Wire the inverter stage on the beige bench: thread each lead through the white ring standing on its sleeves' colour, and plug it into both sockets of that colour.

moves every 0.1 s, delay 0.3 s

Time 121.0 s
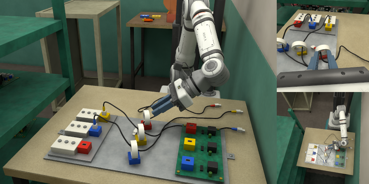C527 R514611436421562500496495600026e559542521

R485498490504486489500
R485505490504485490500
R485511491503485490500
R487515492503486489500
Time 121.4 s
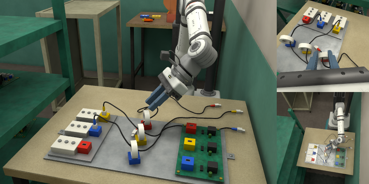C527 R509606432433574489475492597027e556539529

R489518494503486489500
R492519495503486490500
R494517498503488491500
R496513498502491493500
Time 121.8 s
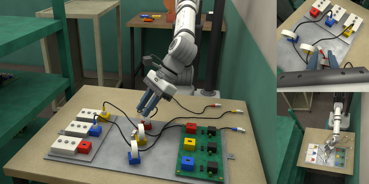C527 R503611429449583480455493589027e552539529

R498507499501495496500
R500503500
hold
hold
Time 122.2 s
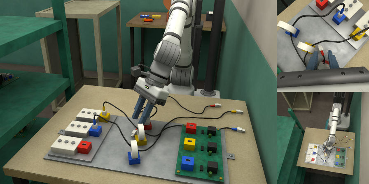C527 R501617428462590476441496580027e548540528

R498501501496499497495
R497502501491498493500
R495503502487498490500
R495503501486498488500
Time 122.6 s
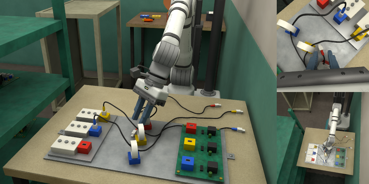C527 R501618428463590476440497580027e548540528

R495503501486498488500
R495503500487499490500
R497505498491499493500
R498507495495499496500
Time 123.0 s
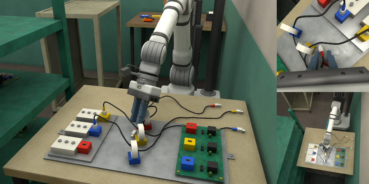C527 R499619428479588457440523576022e546538535

R500510493
R501511493499500500500
R502510493
R501507494
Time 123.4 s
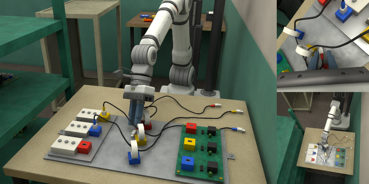C527 R498621427485585449441534573022e545538536

R501504496
hold
hold
hold
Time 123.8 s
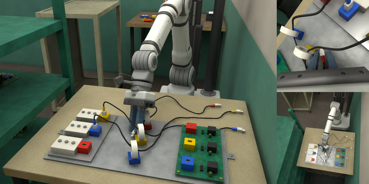C527 R498625424485584448441534573022e544539533

R500500500500500499478
hold
R500500500500500500500
hold
R500500500
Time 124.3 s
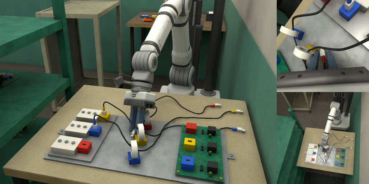C527 R498625424485584448441534573022e543539532

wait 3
R500495503499504497500
R500490506498509495500
R500483509497513493500
R501480508497515491500
